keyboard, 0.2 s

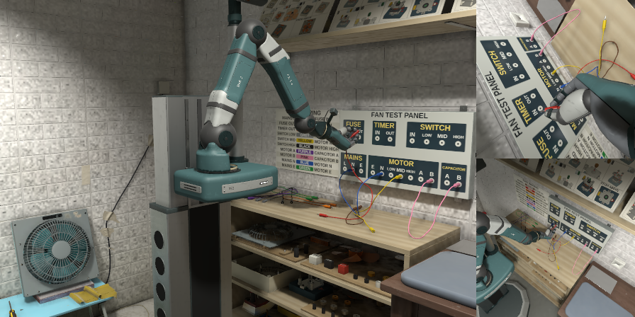R 436 129 1600, 72 -24 65, 42 90 -13, 1, tips 17 36 124, 16 58 126, 7 45 63. Base. Camera 457, 0 14 99, 100 1 0

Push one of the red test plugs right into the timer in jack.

> d6 r3 w3 k7 q2 j4 x1 thumb 0 1 -1 index 0 -2 -1
